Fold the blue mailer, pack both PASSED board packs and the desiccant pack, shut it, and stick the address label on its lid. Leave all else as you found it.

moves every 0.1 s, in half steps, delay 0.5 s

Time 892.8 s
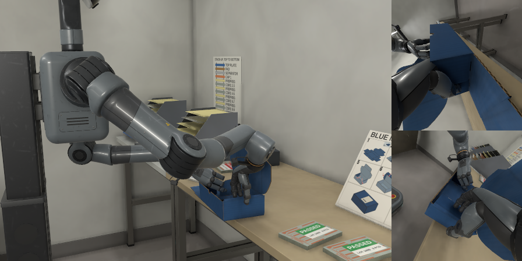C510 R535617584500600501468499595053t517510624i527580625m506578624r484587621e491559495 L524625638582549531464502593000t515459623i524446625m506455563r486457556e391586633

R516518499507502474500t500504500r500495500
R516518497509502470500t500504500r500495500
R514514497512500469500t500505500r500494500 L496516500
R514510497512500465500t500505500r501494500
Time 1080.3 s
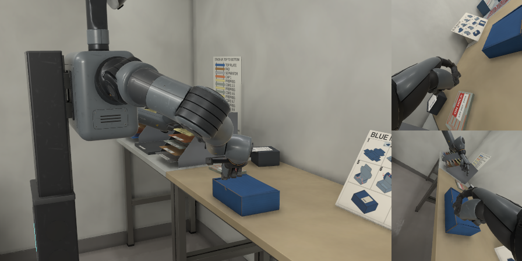C510 R526605579502596526495474596000t535577594i530610621m506540565r487538559e503529466 L511599703541591505412538529000t535423595i529391621m506460564r487462560e392543686

R506492500488484501500 L480496577499456484500
R504496500492488500500 L487500551501470488500
L497500520
hold
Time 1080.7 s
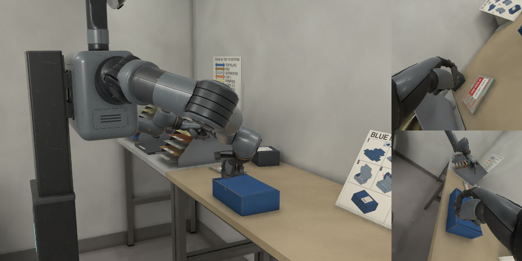C510 R527604579499598519482481597000t535577594i530610621m506540565r487538559e508526470 L506598722548585520413549497000t535423595i529391621m506460564r487462560e385550680

hold
hold
hold
hold
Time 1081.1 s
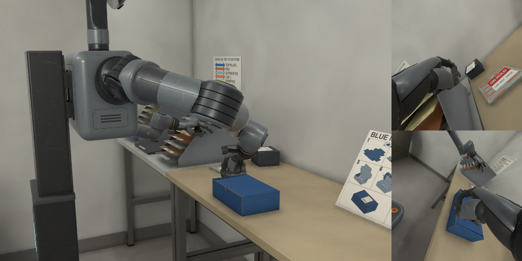C510 R528603579497599512473487595000t535577594i530610621m506540565r487538559e511526473 L502597737549581532422557474000t535423595i529391621m506460564r487462560e384557674

hold
hold
Lt500501500
Lt499510510m500501507r500501502
Lt496535526i500501501m500495531r501504516
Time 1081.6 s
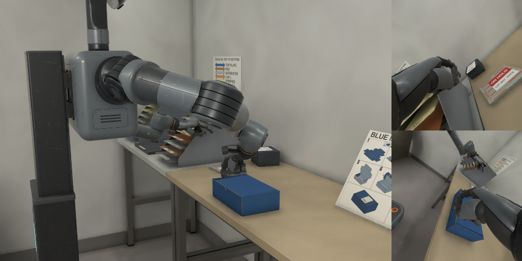C510 R528603579497599512473487595000t535577594i530610621m506540565r487538559e511526473 L502597737549581532422558475000t535423595i529391621m506460564r487462560e384558674

Lt490562530i500504503m500472553r500484550
Lt487569520i499505503m500440551r497451559
Lt486557504i500503501r495433542
Lt490536496m500465508r495444514
Lm500481499
Lr499488498
